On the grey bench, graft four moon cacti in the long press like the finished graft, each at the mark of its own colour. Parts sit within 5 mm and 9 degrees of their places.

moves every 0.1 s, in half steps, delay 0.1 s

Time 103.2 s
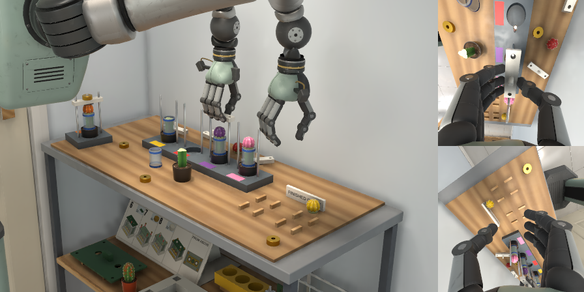C521 R538631605498600498405498468047t500467645i523531647m500532647r477531647e520532540 L502644678497600496574505568017t500518644i523483646m500483646r477483646e438542700

L498510499
L498510499
L497510500
L498510499
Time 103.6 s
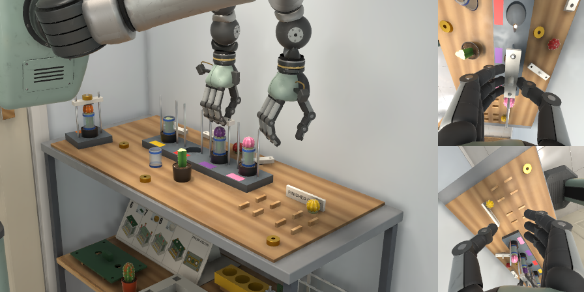C521 R538631605498600498405498468047t500467645i523531647m500532647r477531647e520532540 L502646678497600496574505567017t500518644i523483646m500483646r477483646e438543700

L498510499
L498510499
L498508499
Li500507497m500505499
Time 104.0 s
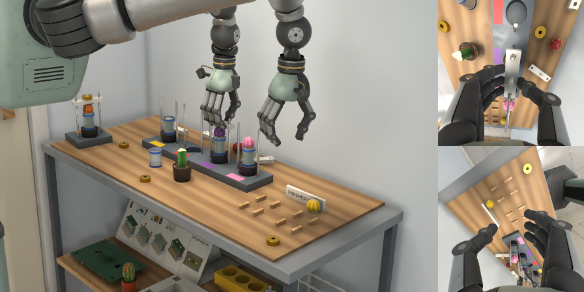C521 R538631605498600498405498468047t500467645i523531647m500532647r477531647e520532540 L501649678497600496574505568017t500518644i523483646m500483646r477483646e439545700

L498500499
hold
hold
L497498500502498501500t500492497i500505498m500504499r500505498
Lt500497500i500502500m500501500r500502500
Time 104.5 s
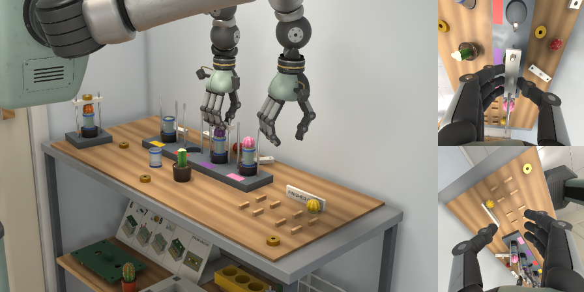C521 R538631605498600498405498468047t500467645i523531647m500532647r477531647e520532540 L501649678497600496574505568017t500518644i523483646m500483646r477483646e439545699

Lt500501500i500499500m500499500r500499500
hold
Lt500501500i500499500m500499500r500499500
Li500499500m500499500
L497496498t500503500i500497500m500497500r500497500
L497490498t500508500i500493500m500494500r500493500
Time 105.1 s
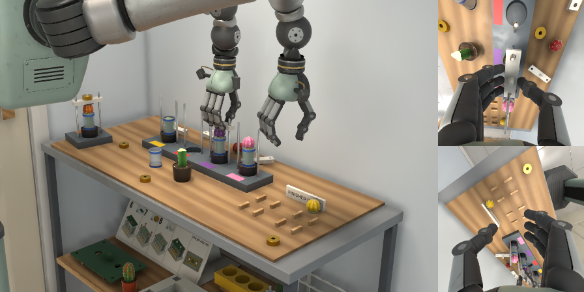C521 R538631605498600498405498468047t500467645i523531647m500532647r477531647e520532540 L502649678497600497573505568021t500520645i523481646m500481647r477481647e439545699

L498470499t500509500i500493500m500493500r500492500
L494448498i500494500m500494500
L474436485
L450444470500502500500e470462520
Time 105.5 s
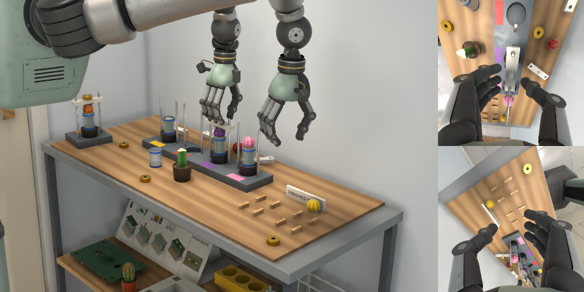C521 R538631605498600498405498468047t500467645i523531647m500532647r477531647e520532540 L502643677497600497573504568035t500527645i523474646m500474647r477474647e438542700

L429484459
L416532449
L414556445
L419560449
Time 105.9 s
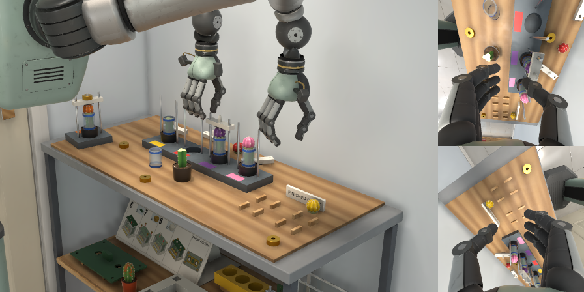C521 R538631605498600498405498468047t500467645i523531647m500532647r477531647e520532540 L488639669497600497574504568038t500529645i523473646m500473647r477473647e431539705

L441558463
L464554478498500499500e502534501
L484542491e504524498
L494526498e505518496
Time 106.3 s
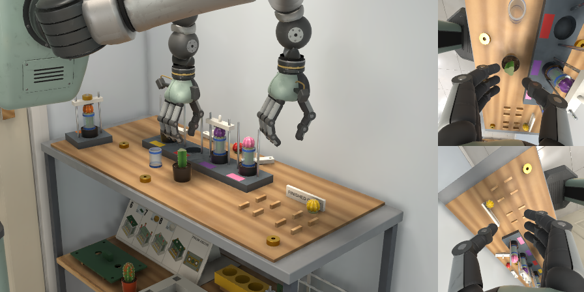C521 R538631605498600498405498468047t500467645i523531647m500532647r477531647e520532540 L475652660497600497574504568038t500529645i523473646m500473647r477472647e429547708

L498510499e506508495
hold
hold
hold
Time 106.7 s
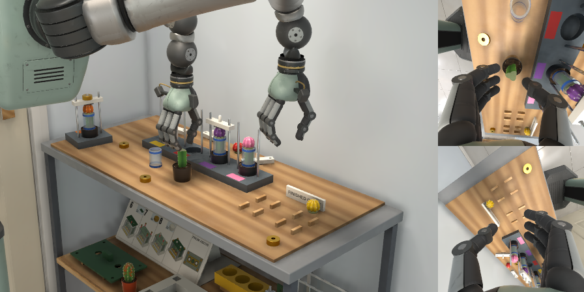C521 R538631605498600498405498468047t500467645i523531647m500532647r477531647e520532540 L474656660497600497574504568038t500529645i523473646m500473647r477472647e430549708

L500512500
L500528500
L500534500
L500530500
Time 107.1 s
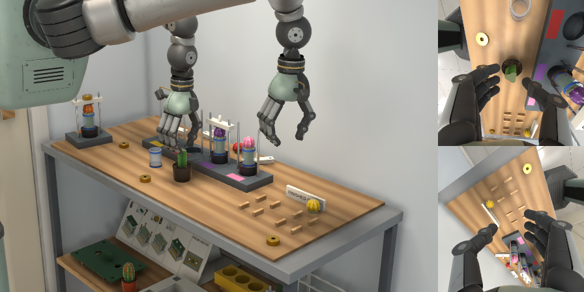C521 R538631605498600498405498468047t500467645i523531647m500532647r477531647e520532540 L475659660497600496574504568038t500529645i523473646m500473647r477472647e430551707

L498518499
hold
hold
Lt500499500i500501500m500502500r500502500
L497498500t500495500i500505500m500505500r500506500
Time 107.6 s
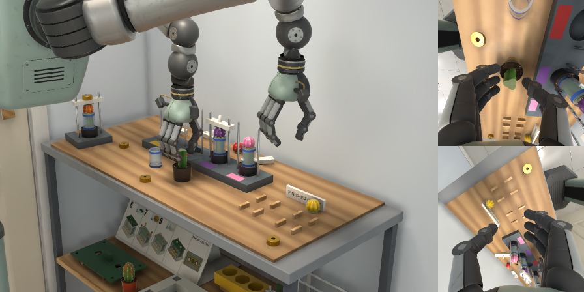C521 R538631605498600498405498468047t500467645i523531647m500532647r477531647e520532540 L475663660498600497574504568038t500529645i523473646m500473647r477472647e431554707

Lt500492500i500508500m500508500r500509500
Lt500489500i500510500m500510500r500511500
Lt500496500i500504500m500505500r500506500
Li500505500m500501500r500505500
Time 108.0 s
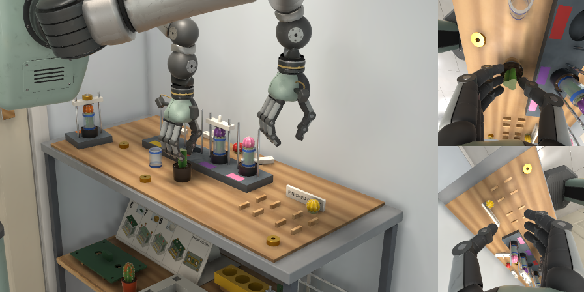C521 R538631605498600498405498468047t500467645i523531647m500532647r477531647e520532540 L475663660498600497574504568024t500522645i523481646m500480647r477482647e431554707

Lt500498499i500500499m500502499r500501499
Lt500494499i500501500m500504499r500502499
Lt500494498i500501500
Li500501500
Lm500506499r500501500
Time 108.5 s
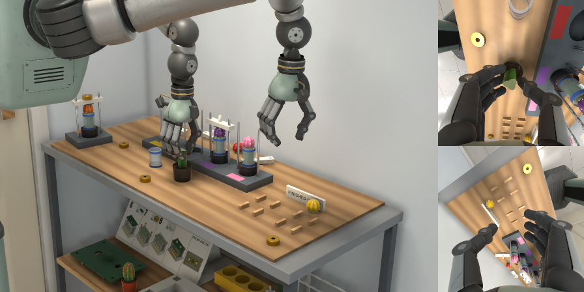C521 R538631605498600498405498468047t500467645i523531647m500532647r477531647e520532540 L475663660498600497574504568023t500520645i523483646m500479647r477485646e431554707

Li500501500
Lt500496499m500506498
L497494500
L496472509
